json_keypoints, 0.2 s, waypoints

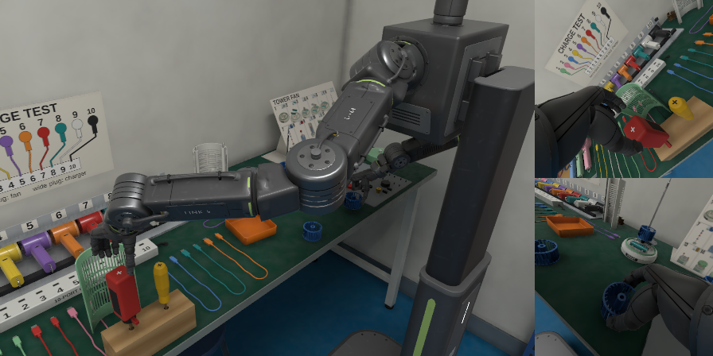R 294 -118 848, -9 40 -91, 98 22 0, 51, tips 12 7 104, 20 71 106, 5 71 105, -8 34 48, -18 34 43. L 280 707 1053, -1 9 -100, -100 4 1, 61, tips 13 -3 104, 18 -76 105, 4 -76 106, -10 -76 102, -23 -75 92. Base. Camera -360 953 1582, 62 -62 -48, -70 -72 2
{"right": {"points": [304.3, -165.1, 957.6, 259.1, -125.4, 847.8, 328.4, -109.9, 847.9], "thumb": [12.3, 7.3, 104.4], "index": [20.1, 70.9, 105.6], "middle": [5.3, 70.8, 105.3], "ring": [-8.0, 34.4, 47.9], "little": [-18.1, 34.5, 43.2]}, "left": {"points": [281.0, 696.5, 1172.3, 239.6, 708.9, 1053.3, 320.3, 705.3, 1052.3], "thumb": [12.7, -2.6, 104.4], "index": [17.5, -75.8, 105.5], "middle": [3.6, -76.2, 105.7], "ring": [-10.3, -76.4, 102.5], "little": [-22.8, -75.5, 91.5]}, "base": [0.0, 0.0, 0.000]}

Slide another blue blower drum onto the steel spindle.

{"right": {"points": [315.2, -162.1, 1014.3, 277.0, -120.7, 904.7, 331.9, -108.3, 904.7], "thumb": [12.8, 23.5, 103.5], "index": [19.2, 62.7, 105.4], "middle": [5.3, 62.5, 104.1], "ring": [-8.0, 34.6, 47.5], "little": [-17.9, 34.6, 42.7]}, "left": {"points": [281.0, 696.5, 1172.4, 239.6, 708.9, 1053.4, 320.2, 705.3, 1052.3], "thumb": [13.2, -2.5, 104.5], "index": [18.0, -75.6, 105.5], "middle": [3.7, -77.0, 105.7], "ring": [-10.2, -76.6, 102.5], "little": [-22.8, -77.2, 90.6]}, "base": [-0.1, 0.1, 0.000]}
